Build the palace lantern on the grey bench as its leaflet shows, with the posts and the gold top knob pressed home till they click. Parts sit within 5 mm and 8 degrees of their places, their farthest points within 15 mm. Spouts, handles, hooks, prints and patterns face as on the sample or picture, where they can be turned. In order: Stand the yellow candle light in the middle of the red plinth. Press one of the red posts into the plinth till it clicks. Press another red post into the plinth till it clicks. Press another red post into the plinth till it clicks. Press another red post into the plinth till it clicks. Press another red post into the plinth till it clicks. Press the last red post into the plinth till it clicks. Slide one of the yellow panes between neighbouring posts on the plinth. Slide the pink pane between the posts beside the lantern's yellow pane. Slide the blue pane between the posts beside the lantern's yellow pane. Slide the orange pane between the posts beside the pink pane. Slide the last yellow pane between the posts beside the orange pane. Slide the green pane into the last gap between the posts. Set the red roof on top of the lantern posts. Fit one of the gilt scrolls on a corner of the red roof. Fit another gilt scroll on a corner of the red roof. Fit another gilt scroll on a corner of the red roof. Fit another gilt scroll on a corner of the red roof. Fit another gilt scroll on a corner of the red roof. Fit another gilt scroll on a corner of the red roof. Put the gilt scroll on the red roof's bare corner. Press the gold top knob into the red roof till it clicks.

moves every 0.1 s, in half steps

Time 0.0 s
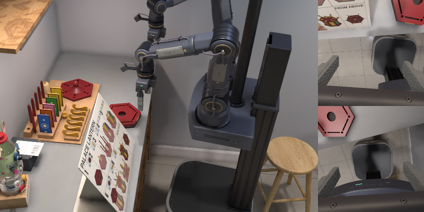C538 R505751663500600500523500597110e571675702 L496766588500600500523500597110e564677564

R502498500 L502498500
R502494500 L502492502
R502480500e500482500 L502480502e500482500
R502462502e500464500 L502464502e500464500
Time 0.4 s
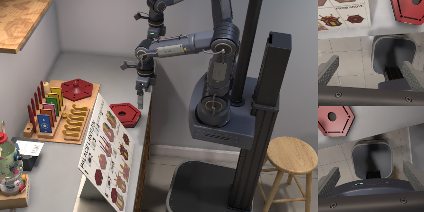C538 R505749663500600500523500597110e571674702 L496764588500600500523500597110e564676564

R504452502e502456500 L502452500e502456500
R504450502e502458500 L504450500e502458500
R502456500e500460500 L504456500e500460500
R502466500e498460500 L502466502e496460500
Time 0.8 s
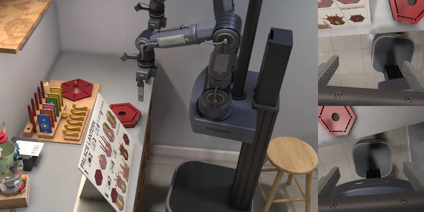C538 R505738663500600500523500597110e572665702 L496753588500600500523500597110e565666564

R502482502e496470500 L502480502e494468500
L502494500
hold
hold
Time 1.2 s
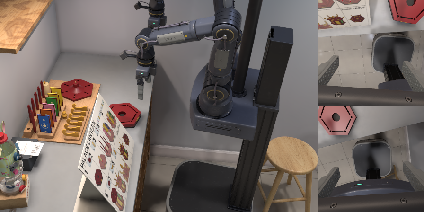C538 R505737664500600500523500597110e571661702 L496752588500600500523500597110e564662564

hold
hold
R502498500 B501500503
B502501509
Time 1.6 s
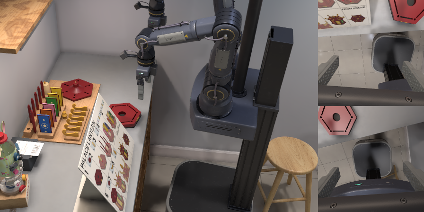C538 R505737663500600500523500597110e571661702 L496751588500600500522500597110e564662564

B504503518
B505504526
B507505534
B509506542
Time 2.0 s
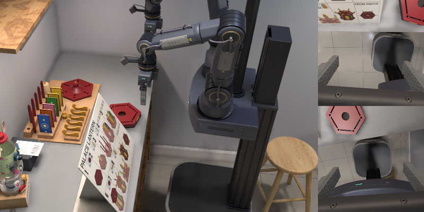C538 R500737653500600500514500599110e563661699 L498751578500600500514500599110e567662561

B510508549
B511509555
B512509562
B513510568
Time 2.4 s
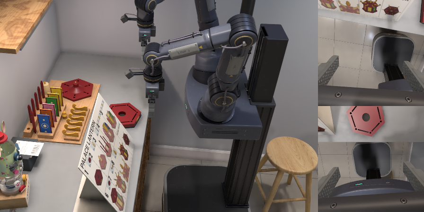C538 R493737634500600500496500600110e548661690 L504752559500600500496500600110e575662554

B514511572
B516512577
B516512578
B516513581
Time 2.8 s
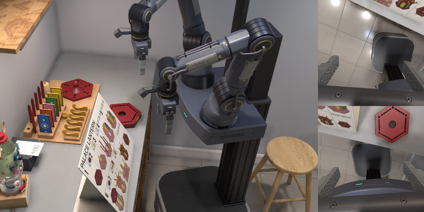C538 R489737606500600500473500596110e530661674 L517751536500600500473500596110e587662548

B516513582
B516512580
B516512579
B516512578
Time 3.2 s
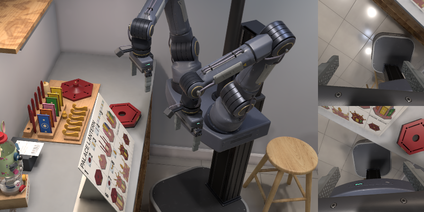C538 R492737576500600500450500587110e516661652 L537751515500600500450500587110e602662544

B516512577
B515512574
B514511570
B512510564
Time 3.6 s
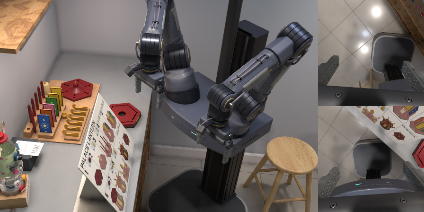C538 R501737551500600500432500574110e507661630 L558752501500600500432500573110e615662544

B511509559
B511508552
B510507546
B508506539
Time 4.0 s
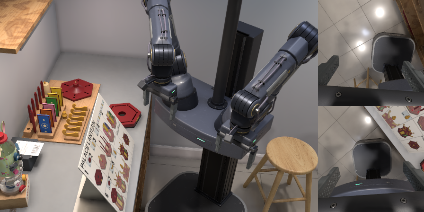C538 R511737535500600500422500562110e504661613 L575752495500600500422500562110e625662546

B506504531
B504503521
B503502513
hold
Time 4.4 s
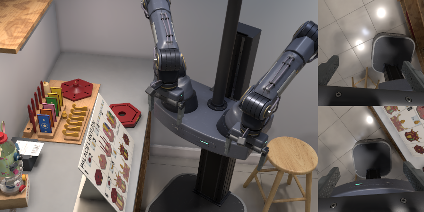C538 R515736530500600500418500558110e504661605 L582751493500600500418500557110e629662548

hold
hold
hold
hold
E498500
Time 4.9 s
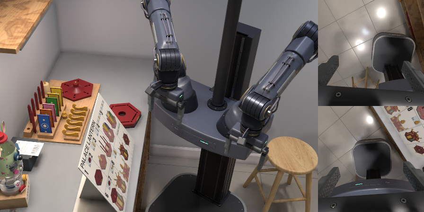C538 R515737530500600500418500558110e504661605 L581751493500600500418500557110e629662547

E484501
E457502
E423503
E392504
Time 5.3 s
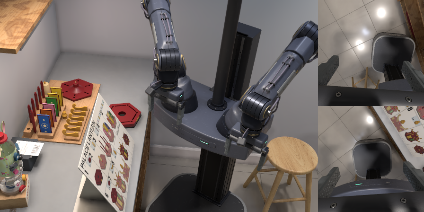C538 R515737530500600500418500558110e504661605 L581751493500600500418500557110e629662547

E370505
E360506
E361506
E377506
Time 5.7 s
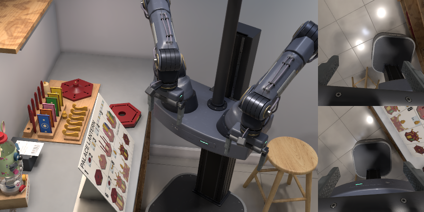C538 R515737530500600500418500558110e504661605 L581751493500600500418500557110e629662547

E404504
E439503
hold
hold
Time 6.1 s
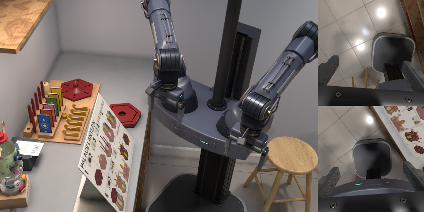C538 R515737530500600500418500558110e504661605 L581751493500600500418500557110e629662547

hold
hold
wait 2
R498488506500500500460
R491476511500502500460
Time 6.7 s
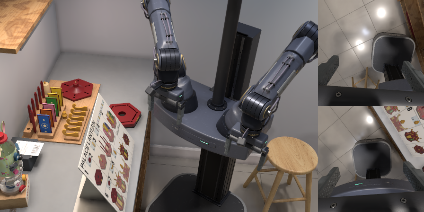C538 R514736530500600500418500558110e504661606 L581751493500600500418500557110e629662547

R472478530498506500460
R451486551498510502500
R434500566498514502465
R427514574498514502500
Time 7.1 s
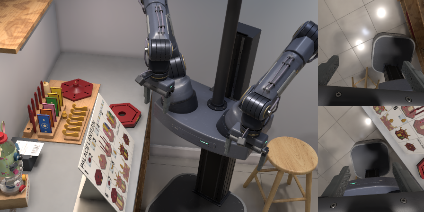C538 R505733539499600499423500563066e501660617 L581751493500600500418500557110e629662547

R423520577498516502500
R425520575498516502500
R425520575500514504500
R425518575500514504500
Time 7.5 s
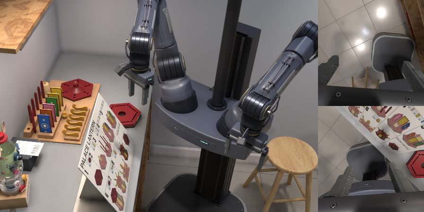C538 R488738556497600497430500572060e498662633 L581751493500600500418500557110e629662547

R425518575498516502500
R425520575498516502500
R427520574500516504500
R427518574500516504500
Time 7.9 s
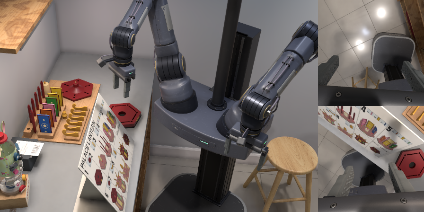C538 R471742572495600496440500580060e500664645 L581751493500600500418500557110e629662547

R425518575498514504500
R423520577498514504500
R425520575500516504500
R425520575500516504500
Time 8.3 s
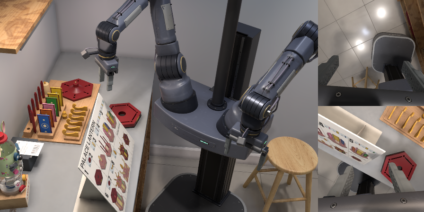C538 R454747589493600496449500586060e503665651 L581751494500600500418500557110e629662547

R425518571498516502500
R423518575498516502500
R423520575500516504500
R425520575500516504500
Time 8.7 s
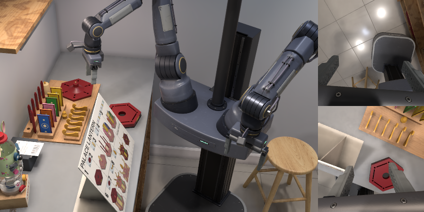C538 R437752605491600495460501592060e503664647 L581751494500600500418500557110e629662547

R425520573500516504500
R425520575500516504500
R423520575500516504500
R423520575500514504500e445506420
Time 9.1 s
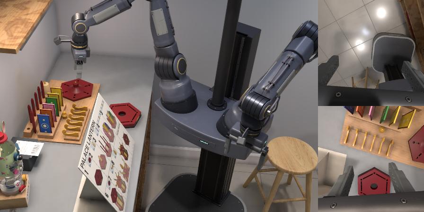C538 R421756621489599496471501596060e496662634 L581751494500600500418500557110e629662547

R425520575500514504500e435518424
R427518574500516504500
R425520575500516504500
R425520573500514504500
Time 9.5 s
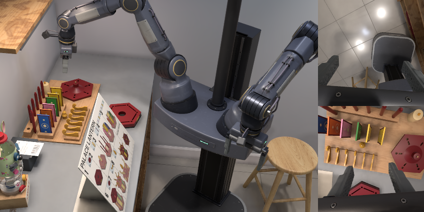C538 R404761638486599497483500599060e480669621 L581751493500600500418500557110e629663547

R425520575500516504500
R425522575500516506500
R429528572500514504500
R436532566500514504500
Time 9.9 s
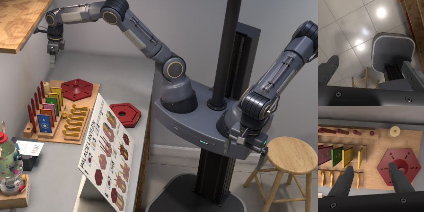C538 R387766654484599499494500600060e462682621 L581751493500600500418500557110e629663547

R440540562500514504500
R446546555500512504500
R453556549500510504500
R461560542502508504500
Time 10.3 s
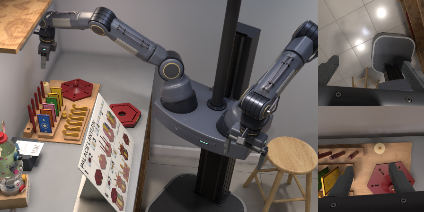C538 R375777667482598500503500600060e450698628 L581751494500600500418500557110e629663547

R470570532502508502500
R476574525500506502500
R485574517
R491568509500502502500
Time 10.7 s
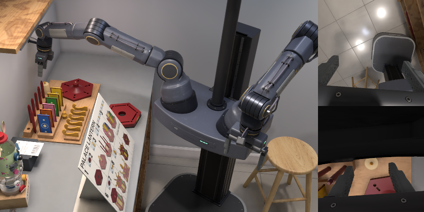C538 R369794673481598501507500600060e444713634 L581751494500600500418500557110e629663547

R498548504
R502528502
R502510500
hold
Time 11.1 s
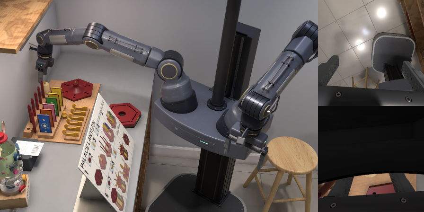C538 R368802673481598501508500600060e443717635 L581751494500600500418500557110e629663547

hold
hold
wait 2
R506494500
hold
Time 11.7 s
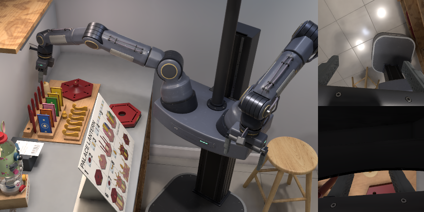C538 R368801673481598501508500600060e443717635 L581751494500600500418500557110e629663547

hold
hold
R506510496e497504490
R510526493
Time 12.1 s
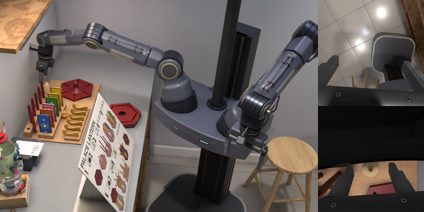C538 R369803673481598501508500600060e443717634 L581751494500600500418500557110e629662547

R508550495
R506564500
R504556502
R502534500500500500460
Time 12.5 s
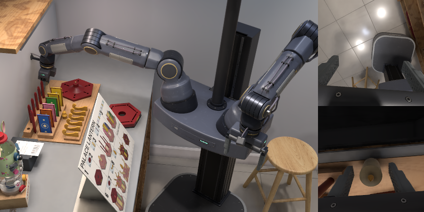C538 R369815672481598501508500600060e441723634 L581751494500600500418500557110e629662547

R502514500500500500460
R504504500500500500460
hold
hold
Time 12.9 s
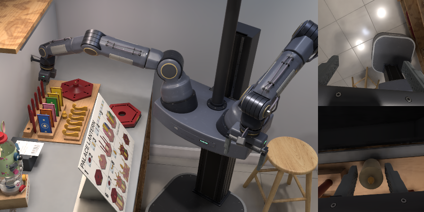C538 R369817672481598501508500600039e441725634 L581751494500600500418500557110e629662547

R502498500500500502460
R502498500500500502465
R502498500500500500500
hold
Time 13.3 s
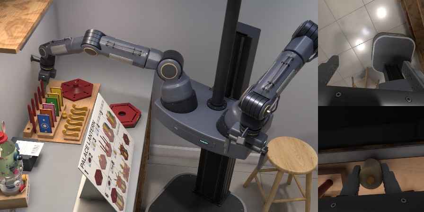C538 R369817672481598501508500600034e441725634 L581751494500600500418500557110e629662547

hold
R504484502
R506470500
R523456491500496500500
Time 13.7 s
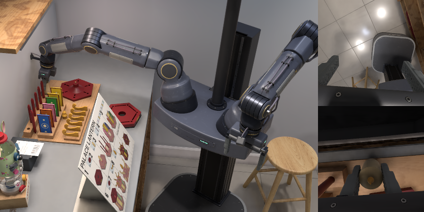C538 R370813672481598501507500600034e441723634 L581751494500600500418500557110e629662547

R545454483500490500500
R572464472500482500500
R592480464500476500500
R605490458500474500500e541416485
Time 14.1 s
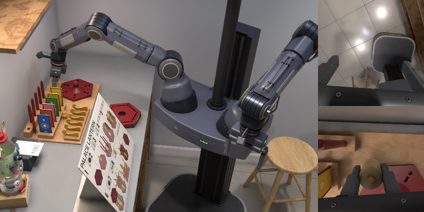C538 R387807665480598499492500600034e447704630 L581751494500600500418500557110e629662547

R607494459500474498500
R607496461500474498500
R607494461500474498500
R607494461498474498500
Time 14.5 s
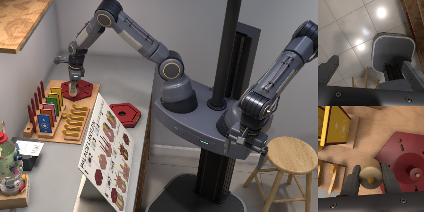C538 R409806656481598495473500596034e458688630 L581751494500600500418500557110e629662547

R607494461498474500500
R605496460500474500500
R607496459500474498500
R605496460500476498500
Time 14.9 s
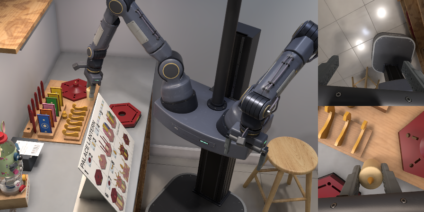C538 R432805647482598491454500589034e469678635 L581751494500600500418500557110e629662547

R605496460500474500500
R605494462498474500500
R607496461498474498500
R605498460500474498500
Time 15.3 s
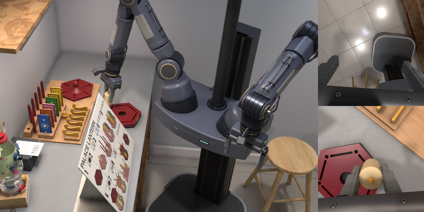C538 R455804639485598488438500578034e480671640 L581751494500600500418500557110e629662547

R596500464500476500500
R564506476500484500500e516500527
R529510490500492500500e501508524
R516512493498494498500
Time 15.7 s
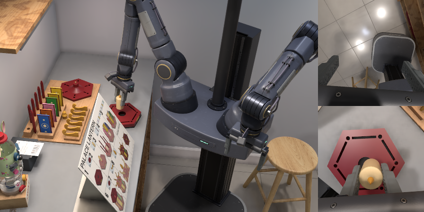C538 R467806634486598487430500572034e485670646 L581751494500600500418500557110e629662547

R521512489496496496500e480510499
R519512491496496498500e468508470
R508510499500496502500e463508450
R504512500e454514437
